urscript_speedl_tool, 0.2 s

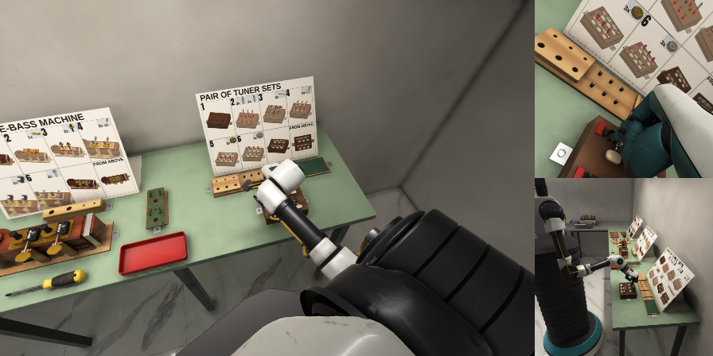R 7 689 499, 0 100 2, -27 -2 96, 0, tips 21 44 80, 18 45 124, 6 43 74, -10 40 66, -23 39 60. Base. Head -38 52. Camera 747, 0 78 62, 100 0 0

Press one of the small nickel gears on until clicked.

speedl(in_tool([-0.002, -0.007, 0.024, 0.00, 0.00, 0.00]), a=5)
rq_move(255)
set_thumb([0.000, 0.000, 0.000])
set_index([0.000, 0.000, 0.000])
set_middle([0.000, 0.000, 0.000])
set_ring([0.000, 0.000, 0.000])
set_little([0.000, 0.000, 0.000])
set_base([0.000, 0.000, 0.00])
set_head([0.00, 0.00])
